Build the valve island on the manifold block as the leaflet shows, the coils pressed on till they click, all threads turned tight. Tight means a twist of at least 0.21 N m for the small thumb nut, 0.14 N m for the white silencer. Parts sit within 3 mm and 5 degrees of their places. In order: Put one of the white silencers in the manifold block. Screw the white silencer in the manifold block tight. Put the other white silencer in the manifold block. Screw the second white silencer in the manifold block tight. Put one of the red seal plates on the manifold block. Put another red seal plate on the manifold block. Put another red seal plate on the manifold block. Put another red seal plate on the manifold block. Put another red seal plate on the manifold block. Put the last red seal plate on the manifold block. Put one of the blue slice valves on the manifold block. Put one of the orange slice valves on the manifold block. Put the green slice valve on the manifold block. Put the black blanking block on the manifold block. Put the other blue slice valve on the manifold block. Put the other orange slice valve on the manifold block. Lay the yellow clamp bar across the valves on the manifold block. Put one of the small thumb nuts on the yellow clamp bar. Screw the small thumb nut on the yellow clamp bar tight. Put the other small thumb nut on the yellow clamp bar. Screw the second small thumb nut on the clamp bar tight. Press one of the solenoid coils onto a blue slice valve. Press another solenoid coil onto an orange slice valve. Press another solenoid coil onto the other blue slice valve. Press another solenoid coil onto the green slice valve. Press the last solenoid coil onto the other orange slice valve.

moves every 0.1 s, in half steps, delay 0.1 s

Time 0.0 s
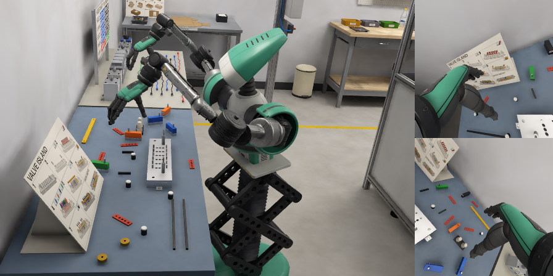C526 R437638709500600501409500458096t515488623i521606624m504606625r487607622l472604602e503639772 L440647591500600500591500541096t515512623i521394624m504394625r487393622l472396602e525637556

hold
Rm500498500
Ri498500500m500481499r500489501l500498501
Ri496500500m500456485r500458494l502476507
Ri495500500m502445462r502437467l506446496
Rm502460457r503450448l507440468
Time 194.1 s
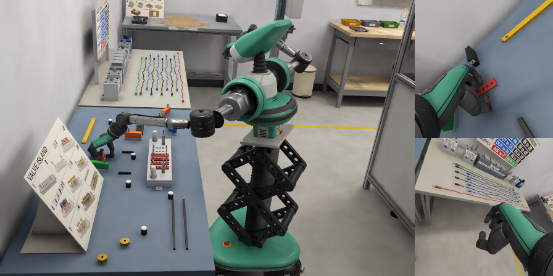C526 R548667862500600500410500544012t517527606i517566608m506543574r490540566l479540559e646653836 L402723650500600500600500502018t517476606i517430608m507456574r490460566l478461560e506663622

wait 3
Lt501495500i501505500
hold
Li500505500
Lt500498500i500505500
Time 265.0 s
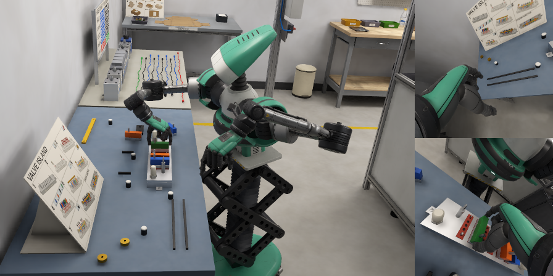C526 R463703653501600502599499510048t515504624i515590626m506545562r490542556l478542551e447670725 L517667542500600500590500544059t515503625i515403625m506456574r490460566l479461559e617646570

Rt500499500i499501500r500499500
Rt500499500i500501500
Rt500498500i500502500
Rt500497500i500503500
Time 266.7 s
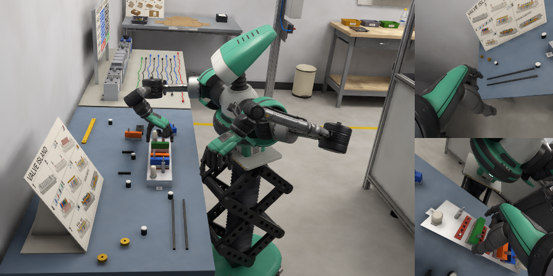C526 R463698652501600502599499510059t515497624i515597625m506543574r490540566l479539559e447666725 L517667542500600500590500544059t515503625i515403625m506456574r490460566l479461559e617646570

R471484487500530500500
R457500482500544500500
R445504477500554500500
R439506477500562500500
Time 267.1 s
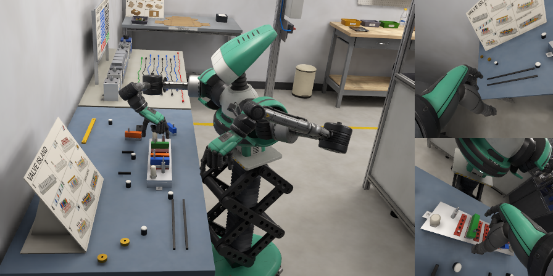C526 R457694650502600503599499489059t515497624i515597625m506543574r490540566l479539559e447663727 L517667542500600500590500544059t515503625i515403625m506456574r490460566l479461559e617646570

R438506479499564501500
R440506480499564501500
R438508482499564501500
R437508483499564501500
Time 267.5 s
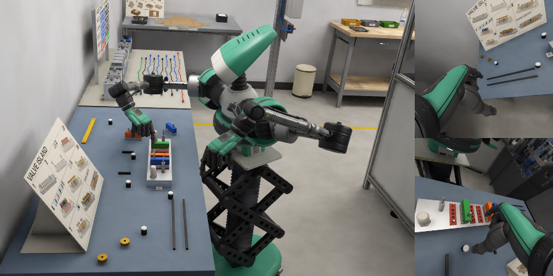C526 R444695645502600502584499446059t515497624i515597625m506543574r490540566l479539559e447664731 L517667542500600500590500544059t515503625i515403625m506456574r490460566l479461559e617646570

R437508486499564501500
R437506489499564501500
R437508492499564501500e504492528
R437508492499564501500e504488525
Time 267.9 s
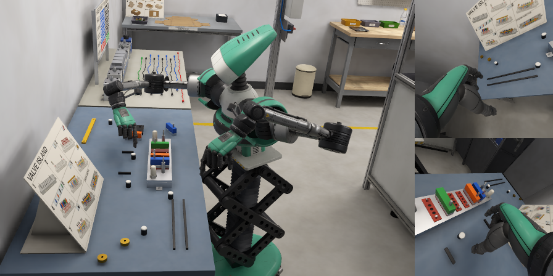C526 R431697642503600501551499414059t515497624i515597625m506543574r490540566l479539559e448665735 L517667542500600500590500544059t515503625i515403625m506456574r490460566l479461559e617646570

R437506494500564503500
R437506494500564503500
R438508497500566503500
R439508499500566503500
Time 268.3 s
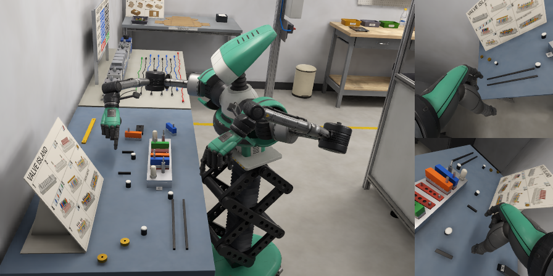C526 R417699641502600500507500400059t515497624i515597625m506543574r490540566l479539559e449663739 L517667542500600500590500544059t515503625i515403625m506456574r490460566l479461559e617646570

R438508500500564503500
R436506504499564501500
R436506504499564501500e498484493
R437508507501564501500
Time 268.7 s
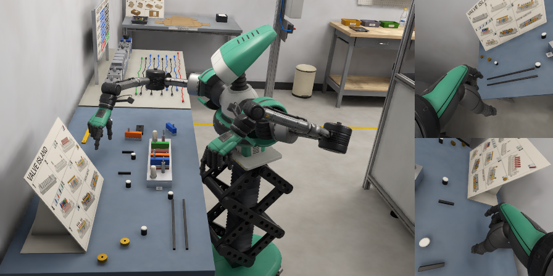C526 R404700641502600499461500408059t515497624i515597625m506543574r490540566l479539559e449661740 L517667542500600500590500544059t515503625i515403625m506456574r490460566l479461559e617646570

R438506509501564501500
R437508510501564501500
R435508512501566501500
R436508514503566503500
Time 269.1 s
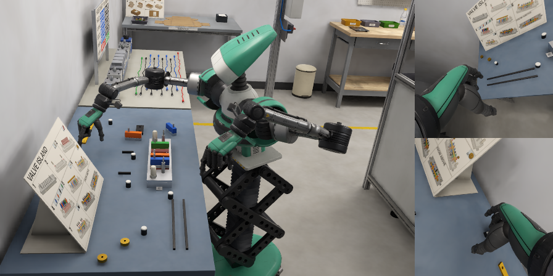C526 R391702643501600499424501435059t515497624i515597625m506543574r490540566l479539559e448659736 L517667542500600500590500544059t515503625i515403625m506456574r490460566l479461559e617646570

R437508516503564503500e496488453
R441506517501560501500
R448504518501554501500
R460506515501542501500
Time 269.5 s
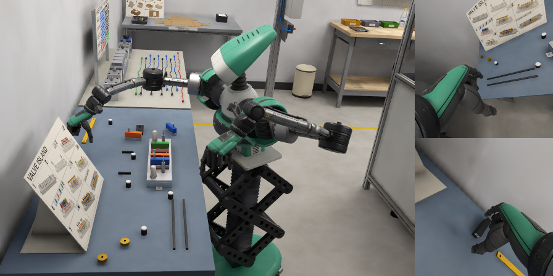C526 R377704647501600499403501476059t515497624i515597625m506543574r490540566l479539559e447657726 L517666542500600500590500544059t515503625i515403625m506456574r490460566l479461559e617646570

R471508508501530501500
R483506506501518501500
hold
R499500501
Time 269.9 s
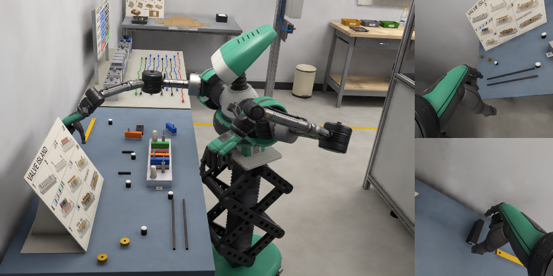C526 R371705649501600500400501500059t515497624i515597625m506543574r490540566l479539559e447657719 L517667542500600500590500544059t515503625i515403625m506456574r490460566l479461559e617646570

hold
hold
R499506501t500498500i500502500
R497514506
R497522506
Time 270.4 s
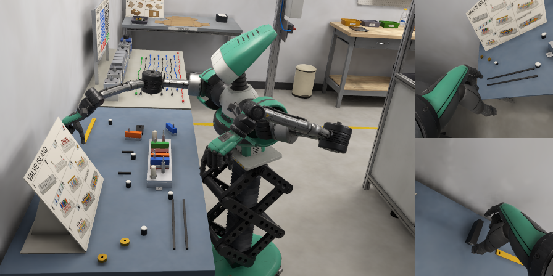C526 R370706649500600500400500500060t515496624i515598625m506543574r490540566l479539559e447658719 L517667542500600500590500544059t515503625i515403625m506456574r490460566l479461559e617646570

R500526503
R500524500
R500520500
R500516500
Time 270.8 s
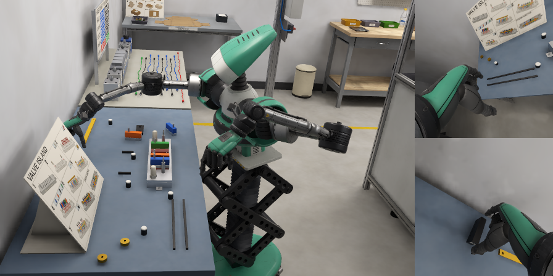C526 R370711650500600500400500500062t515495624i515599625m506543574r490540566l479539559e447660719 L517667542500600500590500544059t515503625i515403625m506456574r490460566l479461559e617646570

R500512500
hold
hold
hold
